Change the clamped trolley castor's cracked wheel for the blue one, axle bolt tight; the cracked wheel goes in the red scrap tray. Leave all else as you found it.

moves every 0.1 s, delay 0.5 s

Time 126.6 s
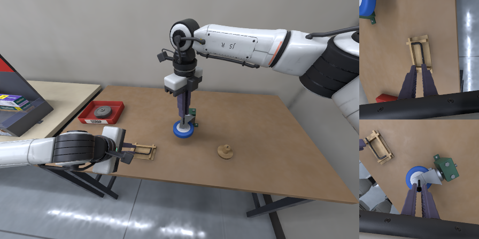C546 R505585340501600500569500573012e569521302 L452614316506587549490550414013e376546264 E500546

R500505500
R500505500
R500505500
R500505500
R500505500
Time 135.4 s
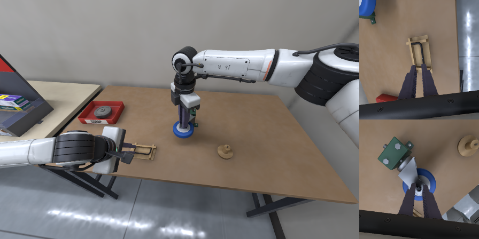C546 R505600340500600500556500417018e570525302 L452614316506587549490550414013e376546264 E500546

R500500500500446500500
R500500500500446500500
R500500500500450500489
R500500500500471500500
R500500500500498500500
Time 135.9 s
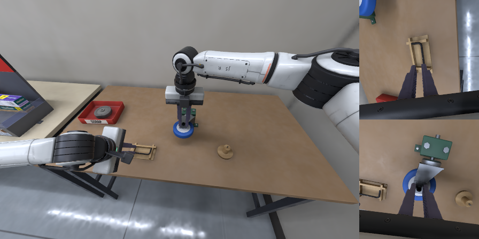C546 R505600340499600500600501507018e571527303 L452614316506587550490550414013e376546264 E500546

R500500500500525500500
R500500500500545499500
R500500500500553499500
R500500500500554500500
R500500500501555500500e501494499
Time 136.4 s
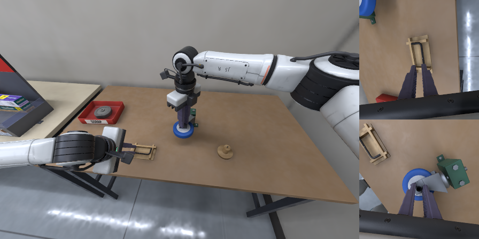C546 R505600340499600500567501574018e571529303 L452614316506587549490550414013e376546264 E500546

R500500500500555500500
R500500500500554500500
R500500500500554500500
R500500500500554500500
R500500500500554500500
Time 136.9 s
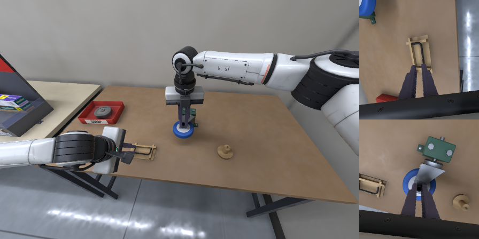C546 R505600340500600500600500495012e570528303 L452614316506587549490550414013e376546264 E500546

R500500500500555500500e499493499
R500500500500555500500
R500500500500554500500
R500500500500554500500
R500500500500554499500
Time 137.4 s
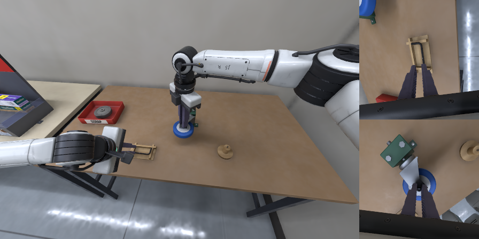C546 R505600340500600500547500411012e570526302 L452614316506587549490550414013e376546264 E500546

R500500500500554499500
R500500500501555500500
R500500500501555500500e497491499
R500500500500554500500
R500500500500554500500
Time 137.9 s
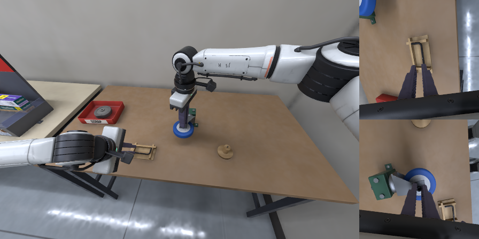C546 R505600340500600500447500415012e570523302 L452614316506587549490550414013e376546264 E500546

R500500500500554500500
R500500500500554500500
R500500500500554500500
R500500500500555500500
R500500500500555500500
